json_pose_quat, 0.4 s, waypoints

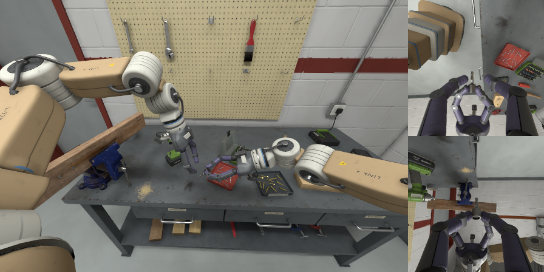R 397 179 277, -30 86 -41, -95 -32 1, 11, tips 0 -13 145, 0 14 146. L 390 226 286, 11 -30 -95, 93 36 -1, 30, tips 0 24 146, 0 -23 147. Camera 98 42 628, 74 38 -55, 45 -89 0
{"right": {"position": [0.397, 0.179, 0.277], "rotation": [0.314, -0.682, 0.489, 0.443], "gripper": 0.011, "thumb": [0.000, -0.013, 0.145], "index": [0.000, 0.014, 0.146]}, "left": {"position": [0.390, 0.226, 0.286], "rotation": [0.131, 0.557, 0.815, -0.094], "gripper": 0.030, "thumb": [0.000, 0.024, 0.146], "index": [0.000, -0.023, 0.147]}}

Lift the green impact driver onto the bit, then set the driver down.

{"right": {"position": [0.397, 0.174, 0.283], "rotation": [0.397, -0.676, 0.476, 0.397], "gripper": 0.000, "thumb": [0.000, 0.012, 0.132], "index": [0.000, -0.024, 0.121]}, "left": {"position": [0.430, 0.291, 0.302], "rotation": [0.157, 0.482, 0.859, -0.062], "gripper": 0.087, "thumb": [0.000, 0.053, 0.146], "index": [0.000, -0.052, 0.147]}}
